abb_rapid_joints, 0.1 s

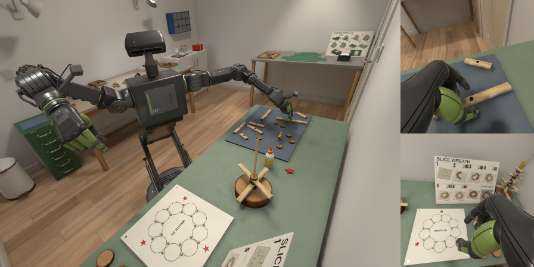R joints -20 130 29 87 139 -52 21, 520 -297 379, 1 43 -90, 100 -1 1, 18, tips 15 23 124, 15 70 125, 6 43 75, -10 40 66, -21 39 60. L joints 98 90 -116 84 45 -76 139, 357 729 51, 35 25 -90, 55 -84 -2, 19, tips 15 -23 124, 15 -70 126, 6 -43 74, -10 -40 67, -21 -39 60. Torso joints 319. Base. Camera 1044 -236 671, -76 35 -55, 47 88 -9
T_ROB_R: MoveAbsJ [-20.0,129.7,29.3,86.6,138.6,-52.2,20.7], vmax, fine, tool0;
T_ROB_R: g_MoveTo 18.2;
T_ROB_R: Set_thumb [14.9,23.5,124.1];
T_ROB_R: Set_index [15.3,69.9,125.3];
T_ROB_R: Set_middle [6.2,43.5,74.7];
T_ROB_R: Set_ring [-9.7,40.1,66.0];
T_ROB_R: Set_little [-21.2,39.3,59.6];
T_ROB_L: MoveAbsJ [97.5,89.8,-115.9,84.2,45.2,-75.9,139.3], vmax, fine, tool0;
T_ROB_L: g_MoveTo 18.6;
T_ROB_L: Set_thumb [15.0,-23.3,124.4];
T_ROB_L: Set_index [14.9,-70.3,125.6];
T_ROB_L: Set_middle [6.2,-43.4,74.4];
T_ROB_L: Set_ring [-9.7,-40.1,66.7];
T_ROB_L: Set_little [-21.3,-39.0,60.1];
Set_torso [318.9];
Set_base [0.0,0.0,0.0];

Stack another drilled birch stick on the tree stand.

T_ROB_R: g_MoveTo 17.9;
T_ROB_R: Set_thumb [14.8,23.7,124.4];
T_ROB_R: Set_index [15.1,70.1,125.3];
T_ROB_R: Set_little [-21.0,39.3,59.7];
T_ROB_L: MoveAbsJ [97.2,89.7,-116.1,84.0,45.3,-75.5,139.5], vmax, fine, tool0;
T_ROB_L: g_MoveTo 19.0;
T_ROB_L: Set_thumb [15.2,-22.8,124.1];
T_ROB_L: Set_index [14.6,-70.6,125.6];
T_ROB_L: Set_middle [6.1,-43.3,74.5];
T_ROB_L: Set_little [-21.1,-39.0,60.2];
Set_base [-0.1,0.2,0.0];
